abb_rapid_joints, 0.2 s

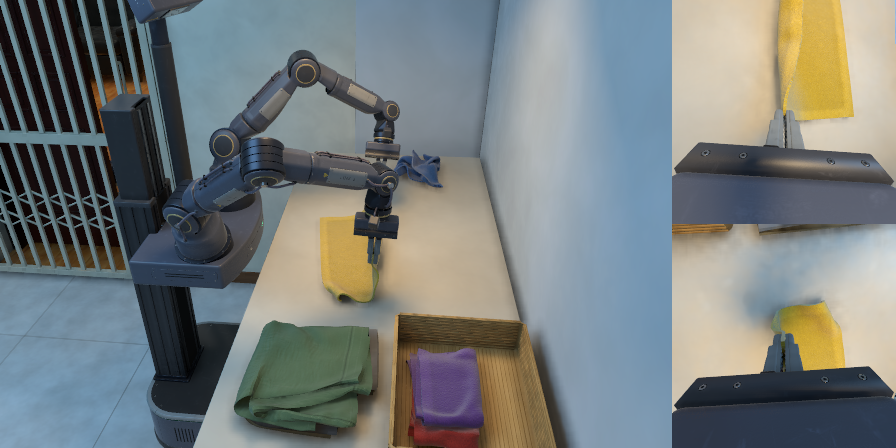R joints 13 47 31 79 -49 77 121, 541 -209 127, -7 -11 -99, -100 0 7, 3. L joints -7 45 -33 75 34 76 -119, 541 220 139, -6 -53 -85, -100 0 7, 2. Torso joints 485. Base. Camera 586 -1425 973, -10 85 -52, 99 11 -1
T_ROB_R: MoveAbsJ [13.2,46.8,31.3,78.9,-48.8,76.7,121.0], vmax, fine, tool0;
T_ROB_R: g_MoveTo 3.1;
T_ROB_L: MoveAbsJ [-7.2,45.2,-33.0,75.2,34.2,75.6,-118.9], vmax, fine, tool0;
T_ROB_L: g_MoveTo 2.3;
Set_torso [485.3];
Set_base [0.0,0.0,0.0];

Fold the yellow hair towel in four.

T_ROB_R: MoveAbsJ [13.1,46.8,31.3,78.8,-48.8,76.8,121.0], vmax, fine, tool0;
T_ROB_R: g_MoveTo 0.0;
T_ROB_L: MoveAbsJ [-7.1,45.2,-33.0,75.1,34.2,75.7,-118.8], vmax, fine, tool0;
Set_base [0.0,-0.1,0.0];
